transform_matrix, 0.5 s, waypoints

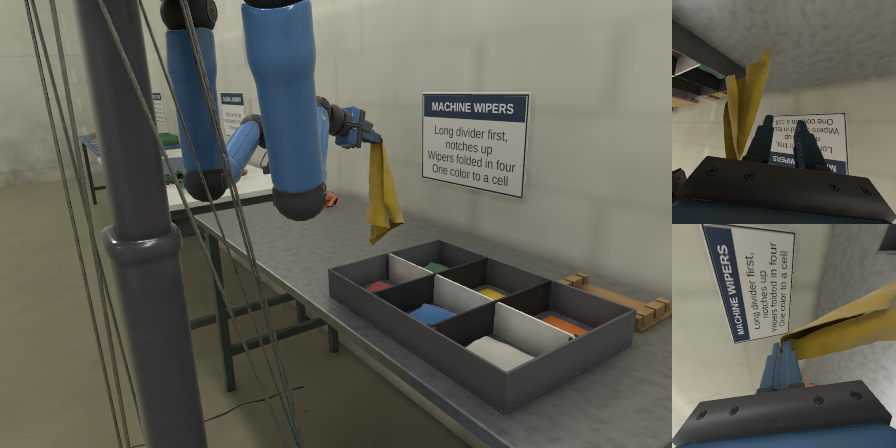R 515 156 353, 90 21 -38, -33 -22 -92, 2. L 446 332 261, 72 -40 -56, 55 83 11, 30. Base. Camera -247 -909 512, 49 82 -29, 85 -52 -5
right matrix: 0.276 -0.334 0.901 0.515 -0.953 -0.215 0.212 0.156 0.123 -0.918 -0.378 0.353; gripper: 0.002
left matrix: -0.421 0.546 0.725 0.446 0.381 0.831 -0.405 0.332 -0.823 0.106 -0.558 0.261; gripper: 0.030
base: 0.000 0.000 0.000

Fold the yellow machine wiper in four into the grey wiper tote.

right matrix: 0.330 -0.283 0.901 0.519 -0.834 -0.535 0.137 0.162 0.443 -0.796 -0.413 0.368; gripper: 0.000
left matrix: -0.381 0.607 0.698 0.443 0.325 0.794 -0.514 0.340 -0.866 0.031 -0.500 0.231
